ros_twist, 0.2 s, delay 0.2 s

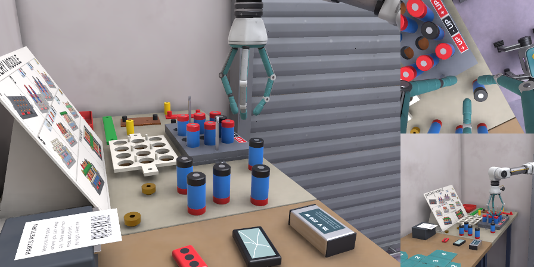R 537 -221 123, 0 0 -100, -64 77 0, 40, tips 0 -26 199, 23 13 199, -23 13 199. Base. Camera 739 512 320, -13 -94 -31, -99 13 -1

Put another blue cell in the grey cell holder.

twist: {linear: {x: -0.007, y: 0.022, z: -0.048}, angular: {x: 0.01, y: -0.03, z: 0.00}}
gripper: {position: 0.041}
thumb: {thumb_x: 0.000, thumb_y: 0.000, thumb_z: 0.000}
index: {index_x: 0.000, index_y: 0.000, index_z: 0.000}
middle: {middle_x: 0.000, middle_y: 0.000, middle_z: 0.000}
cmd_vel: {linear: {x: 0.000, y: 0.000}, angular: {z: 0.00}}
